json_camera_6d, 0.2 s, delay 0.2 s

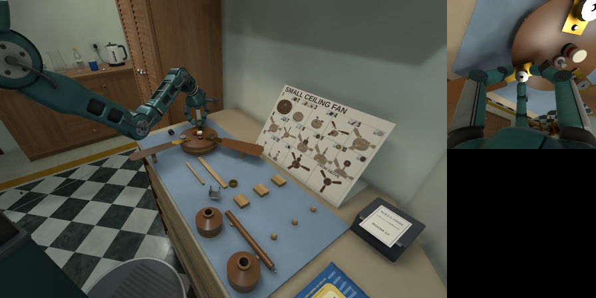R -118 -123 996, 2 81 59, -73 42 -55, 33, tips 0 -25 152, 21 12 152, -21 12 152. Base. Camera 566, -2 -81 -58
{"arm": {"position": [-0.118, -0.123, 0.996], "rotation": [0.686, 0.413, -0.599, -0.727, 0.415, -0.546], "gripper": 0.033, "thumb": [0.000, -0.025, 0.152], "index": [0.021, 0.012, 0.152], "middle": [-0.021, 0.012, 0.152]}, "base": [0.000, 0.000, 0.000]}

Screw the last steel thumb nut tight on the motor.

{"arm": {"position": [-0.118, -0.122, 0.996], "rotation": [0.684, 0.410, -0.603, -0.729, 0.408, -0.549], "gripper": 0.033, "thumb": [0.000, -0.024, 0.152], "index": [0.021, 0.012, 0.152], "middle": [-0.021, 0.012, 0.152]}, "base": [0.000, 0.000, 0.000]}
